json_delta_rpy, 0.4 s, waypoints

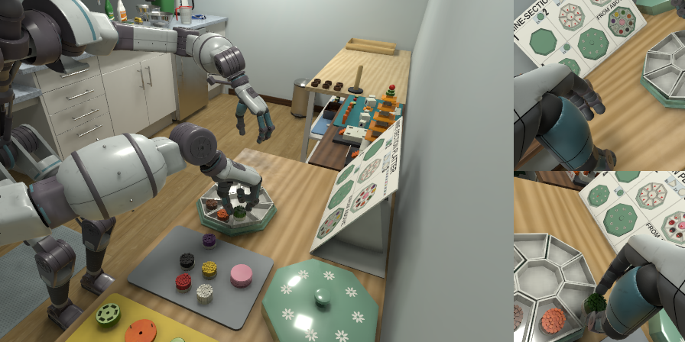R 792 29 91, 0 1 -100, 75 66 0, 17, tips 21 31 154, 23 83 155, 9 55 83. L 678 357 135, -1 0 -100, -98 17 1, 59, tips 21 -18 153, 33 -98 154, 9 -98 154. Base. Camera 1071 -577 647, -31 78 -55, 92 39 5

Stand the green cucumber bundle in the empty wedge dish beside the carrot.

{"right": {"position": {"x": -3.7, "y": 29.6, "z": -11.7}, "rotation": {"roll": 0.2, "pitch": -0.1, "yaw": 3.7}, "grip": 0.01, "thumb": {"thumb_x": 1.3, "thumb_y": 6.1, "thumb_z": -0.9}, "index": {"index_x": 0.8, "index_y": -6.2, "index_z": -1.2}, "middle": {"middle_x": 0.0, "middle_y": -0.6, "middle_z": 0.7}}, "left": {"position": {"x": -0.4, "y": -0.5, "z": 0.6}, "rotation": {"roll": 0.0, "pitch": -0.1, "yaw": 0.0}, "thumb": {"thumb_x": 0.1, "thumb_y": 0.3, "thumb_z": 0.0}, "index": {"index_x": 0.0, "index_y": -0.2, "index_z": 0.0}, "middle": {"middle_x": 0.0, "middle_y": -0.1, "middle_z": 0.0}}, "base": {"forward": 0.1, "left": -0.1, "turn_left": 0.0}}
